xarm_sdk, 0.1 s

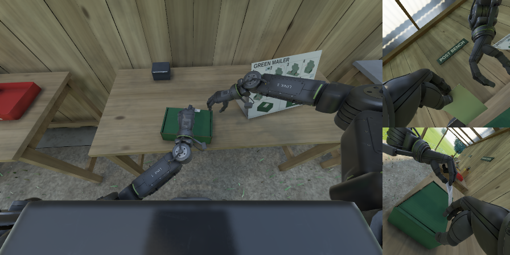R 536 -117 973, 1 13 -99, 13 98 13, 35, tips 12 15 104, 18 63 105, 3 63 105, -11 64 102, -23 65 92. L 501 0 1009, 88 -8 -47, -47 4 -88, 0, tips 12 -35 104, 19 -42 104, 7 -43 105, -9 -36 47, -18 -35 43. Base. Head 0 58. Camera 124 0 1474, 53 0 -85, 0 -100 0
right.set_servo_cartesian([535.6, -116.5, 972.7, 172.3, -0.5, 172.6])
right.set_gripper_position(373)
right.move_thumb(12.5, 15.3, 104.4)
right.move_index(17.9, 63.4, 105.5)
right.move_middle(3.4, 63.2, 104.9)
right.move_ring(-10.7, 63.9, 102.2)
right.move_little(-23.2, 65.2, 91.8)
left.set_servo_cartesian([501.2, -0.5, 1009.0, -118.0, 0.0, -95.1])
left.set_gripper_position(0)
left.move_thumb(12.3, -34.5, 103.8)
left.move_index(19.5, -42.5, 104.2)
left.move_middle(7.1, -42.5, 104.8)
left.move_ring(-8.7, -36.2, 47.2)
left.move_little(-18.2, -34.7, 42.6)
base.move(0.0, 0.0, 0.0)
head.move(0.0, 57.9)

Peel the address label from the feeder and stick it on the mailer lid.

right.set_servo_cartesian([537.1, -114.6, 973.1, 171.9, -0.1, 172.6])
right.set_gripper_position(369)
right.move_thumb(12.7, 15.4, 103.9)
right.move_index(17.9, 62.9, 105.9)
right.move_middle(3.4, 62.4, 105.2)
right.move_ring(-10.7, 63.8, 102.2)
right.move_little(-23.3, 65.1, 91.8)
left.set_servo_cartesian([500.3, -1.1, 1009.2, -118.0, 0.1, -95.2])
left.move_thumb(12.9, -47.6, 98.7)
left.move_index(17.5, -34.5, 100.3)
left.move_middle(4.0, -32.0, 98.6)
left.move_ring(-9.0, -35.7, 47.1)
left.move_little(-17.8, -34.7, 42.6)
base.move(0.1, 0.0, 0.0)
head.move(-0.1, 57.9)
